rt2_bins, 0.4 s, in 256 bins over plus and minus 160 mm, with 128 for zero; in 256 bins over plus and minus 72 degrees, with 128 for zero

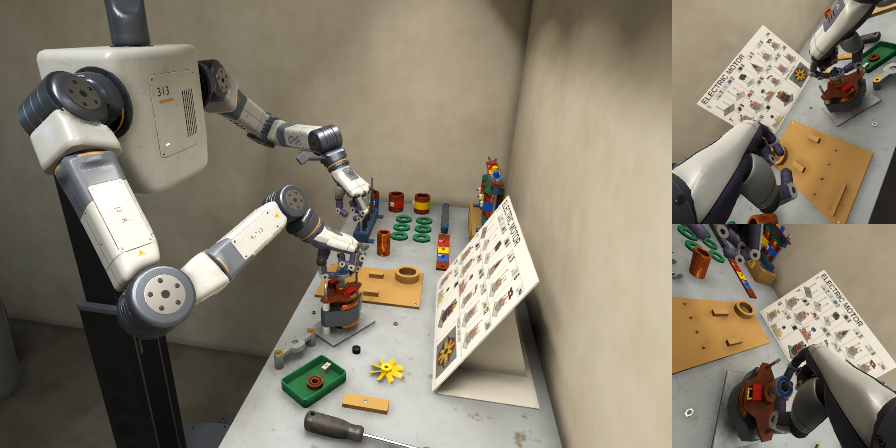R 468 23 134, 13 -4 -99, 86 50 10, 16, tips 17 24 107, 18 65 109, 7 45 62, -10 43 56, -22 42 51. L 437 249 178, 0 0 -100, -87 50 0, 10, tips 17 -29 106, 17 -65 108, 6 -44 74, -10 -40 66, -22 -39 59. Base. Camera 668 -846 644, -22 89 -39, 97 24 -1

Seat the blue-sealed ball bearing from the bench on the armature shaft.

0 128 127 126 125 134 128 253 127 127 128 129 128 128 128 128 128 128 128 128 128 128 128 128 128 128 128 128 128 227 128 128 128 128 128 128 128 128 128 128 128 128 128 128 128 128 128 128
